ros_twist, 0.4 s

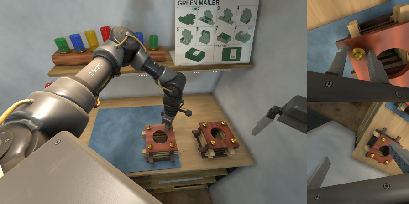R 404 -157 468, 0 0 -100, 19 98 0, 110. L 498 177 169, 0 0 -100, -100 -9 0, 36. Base. Head 32 46. Camera 119 43 761, 59 37 -72, 53 -85 0

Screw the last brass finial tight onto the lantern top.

right_twist: {linear: {x: 0.000, y: 0.000, z: 0.000}, angular: {x: 0.00, y: 0.00, z: 0.00}}
right_gripper: {position: 0.110}
left_twist: {linear: {x: -0.072, y: 0.096, z: 0.064}, angular: {x: 0.00, y: 0.00, z: -0.02}}
left_gripper: {position: 0.036}
cmd_vel: {linear: {x: 0.000, y: 0.000}, angular: {z: 0.000}}
head: {pan: 0.00, tilt: 0.00}
